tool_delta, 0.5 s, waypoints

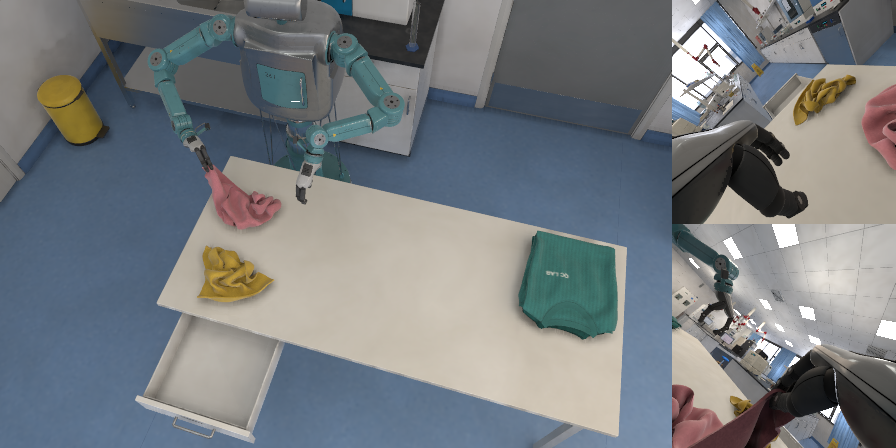R -528 1676 1280, 42 62 -66, 24 -78 -58, 0, tips 17 40 125, 22 52 126, 4 49 126. L -158 1655 1144, 0 100 0, 34 0 94, 50, tips 15 -14 124, 21 -79 126, 4 -79 125. Base. Camera 2678, -3 85 52, 100 3 0

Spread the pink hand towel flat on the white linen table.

R521564480498490501500t503538479i496475487m501487492 L500500500500500500499t500500500i500500500m500500500 B500500500
